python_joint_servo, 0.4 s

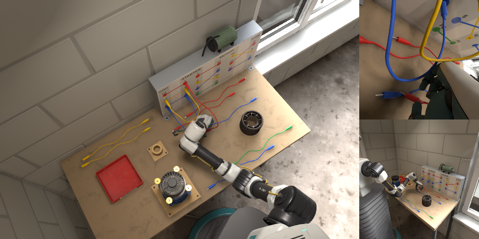R joints 21 10 83 -26 -99 43, 446 -402 40, -34 -8 -94, 51 -85 -11, 12, tips 17 28 106, 18 67 108, 6 44 74, -10 40 66, -22 39 59. Torso joints 422. Base. Camera 215 75 1418, 25 -30 -92, -84 -54 -5
arm.servo_j([0.366, 0.180, 1.454, -0.451, -1.722, 0.757])
arm.gripper.move(0.012)
arm.move_thumb(0.017, 0.028, 0.106)
arm.move_index(0.018, 0.067, 0.108)
arm.move_middle(0.006, 0.044, 0.074)
arm.move_ring(-0.010, 0.040, 0.066)
arm.move_little(-0.022, 0.039, 0.059)
torso.move(0.422)
base.move(0.000, 0.000, 0.000)

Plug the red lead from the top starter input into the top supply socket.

arm.servo_j([0.365, 0.183, 1.453, -0.451, -1.721, 0.759])
arm.move_index(0.018, 0.066, 0.108)
arm.move_ring(-0.010, 0.041, 0.066)
